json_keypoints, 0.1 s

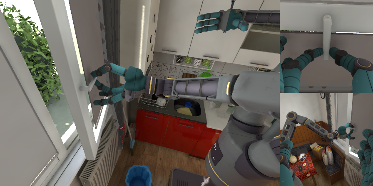R 372 -277 1871, 42 90 -7, 90 -43 -10, 202, tips 0 -119 232, 37 116 235, 0 116 235, -37 116 235. L 916 160 1660, 99 11 0, 0 3 100, 14, tips 0 22 231, 37 -125 232, 0 -20 233, -37 -125 232. Camera 597 659 2013, 17 -78 -60, -96 -26 6
{"right": {"points": [321.9, -385.6, 1879.8, 272.6, -229.9, 1882.9, 472.0, -324.2, 1860.1], "thumb": [0.0, -119.0, 232.1], "index": [36.8, 116.3, 234.7], "middle": [0.0, 116.3, 234.7], "ring": [-36.8, 116.3, 234.7]}, "left": {"points": [796.4, 145.9, 1660.7, 915.6, 160.0, 1677.4, 915.6, 159.0, 1643.6], "thumb": [0.0, 22.0, 230.7], "index": [36.8, -124.7, 232.1], "middle": [0.0, -20.0, 233.4], "ring": [-36.8, -124.7, 232.1]}}

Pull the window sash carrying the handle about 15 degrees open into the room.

{"right": {"points": [321.6, -385.4, 1880.0, 272.3, -229.7, 1882.9, 471.7, -323.9, 1860.3]}, "left": {"points": [794.8, 145.7, 1661.6, 913.9, 160.1, 1678.9, 914.0, 159.2, 1644.8], "thumb": [0.0, 23.0, 230.7], "index": [36.9, -124.3, 232.2], "middle": [0.0, -21.0, 233.4], "ring": [-36.9, -124.3, 232.2]}}
